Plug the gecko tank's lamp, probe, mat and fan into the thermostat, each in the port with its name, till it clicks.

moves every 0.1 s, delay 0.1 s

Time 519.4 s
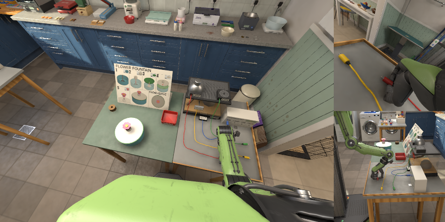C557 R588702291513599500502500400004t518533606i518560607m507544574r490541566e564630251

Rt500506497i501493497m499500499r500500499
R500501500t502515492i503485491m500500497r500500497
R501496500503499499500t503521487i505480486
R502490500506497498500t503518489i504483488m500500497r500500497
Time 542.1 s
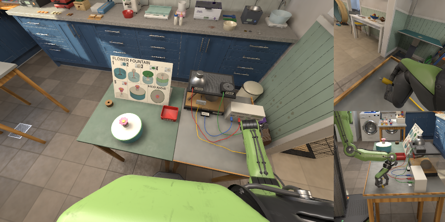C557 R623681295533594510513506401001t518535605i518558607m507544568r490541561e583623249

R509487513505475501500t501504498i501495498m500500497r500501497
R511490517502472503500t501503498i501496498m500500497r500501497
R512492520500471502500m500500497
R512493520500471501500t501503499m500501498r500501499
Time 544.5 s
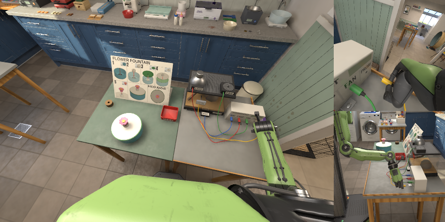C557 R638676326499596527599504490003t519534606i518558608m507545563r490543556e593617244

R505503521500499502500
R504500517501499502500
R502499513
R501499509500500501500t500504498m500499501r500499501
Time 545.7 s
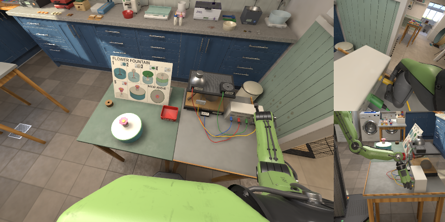C557 R640677340494596528599509490001t517536605i518558607m507545563r490543556e590616261

hold
R498497510t504521487i505478484
hold
hold
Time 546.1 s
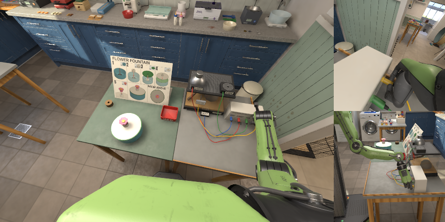C557 R640677340493596528599510490000t517536605i518558608m507545563r490543556e589616262

hold
hold
R499496508
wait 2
R499498504500499499500t502511494i503487493
R500500500t500499500i500499500
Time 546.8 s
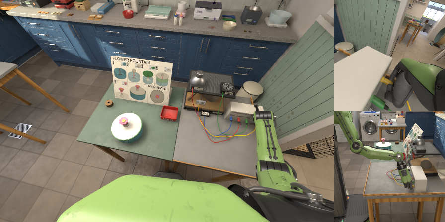C557 R640677340493596528599510490000t517536605i518558608m507545563r490543556e589616262

R499500499499499499500t500498500i500501500
R499500499t500497501i500502500
R499499499t500497499i500503499
R500498498t500495500i500505499m500499503r500499502
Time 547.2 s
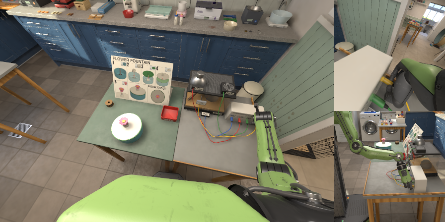C557 R640677339494596527599509490005t517533606i518561608m507545563r490543556e590616260

R501494496499500499500i499505499m500499506r500498506
R500490494499500498500t500498501i499503500m500498507r500497507
R499485485499500496500m500499507r500498506
R498481475499499494500t500495501i499504500r500499504
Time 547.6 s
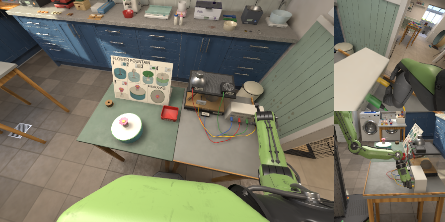C557 R640674337496596527599507490010t517529606i517566608m507543570r490540563e591616258

R494478467499497493500t499488502i499511500m500501503
R490477462499496492500t499488502
R488479459498496492500t499493500r500500501
R488481460496496493500
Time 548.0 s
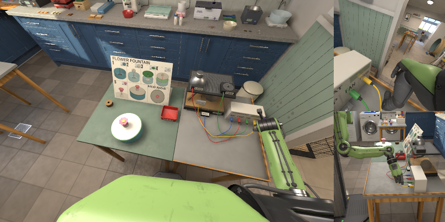C557 R638665322506597525600495495027t516518608i516576608m507544574r490540565e597615240

R489485468496496495500
R491490478497497496500
R495496489
R498499496
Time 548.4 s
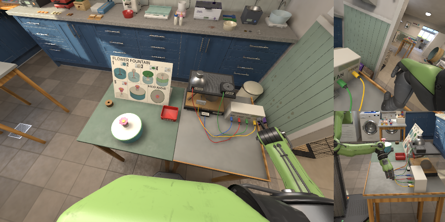C557 R634659309512597521599487500028t516517607i516577608m507544574r490540566e603608225

hold
hold
hold
R500500500500499500500
hold
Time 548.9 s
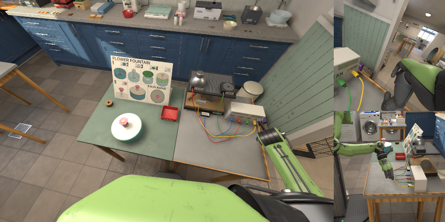C557 R634659308512597521599487500028t516517607i516577608m507544574r490540566e604607224

hold
hold
hold
hold
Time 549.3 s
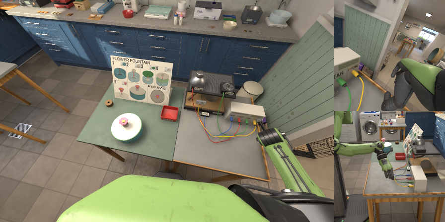C557 R634659308512597521599487501028t516517607i516577608m507544574r490540566e604607224

hold
hold
hold
hold
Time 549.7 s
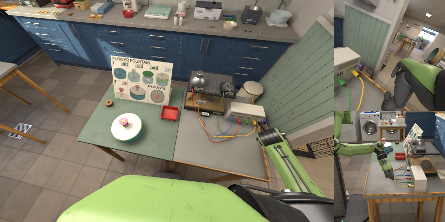C557 R634659308512597521599487501028t516517607i516577608m507544574r490540566e604607224

done
